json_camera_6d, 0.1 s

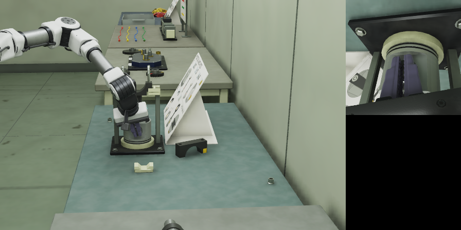R -124 61 1695, 15 65 74, -97 23 0, 5. Base. Camera 641, 0 -95 -30
{"arm": {"position": [-0.124, 0.061, 1.695], "rotation": [0.166, 0.723, -0.670, -0.974, 0.226, 0.002], "gripper": 0.005}, "base": [0.000, 0.000, 0.000]}

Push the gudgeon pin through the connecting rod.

{"arm": {"position": [-0.124, 0.059, 1.701], "rotation": [0.166, 0.724, -0.670, -0.974, 0.226, 0.003], "gripper": 0.007}, "base": [0.000, 0.000, 0.000]}
